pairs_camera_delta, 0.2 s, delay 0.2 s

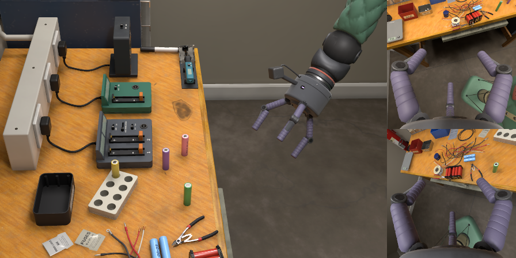R 168 28 1070, -58 81 -6, -69 -46 56, 102. L 471 267 754, -83 35 44, -10 -86 50, 102. Camera 964, 4 -76 -65

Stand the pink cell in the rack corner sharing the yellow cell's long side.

R: position x=-23 y=-4 z=+40 rotation rx=+15.7 ry=+1.2 rz=+0.9 grip=-11 | L: position x=+0 y=+0 z=+0 rotation rx=+0.0 ry=+0.0 rz=+0.0
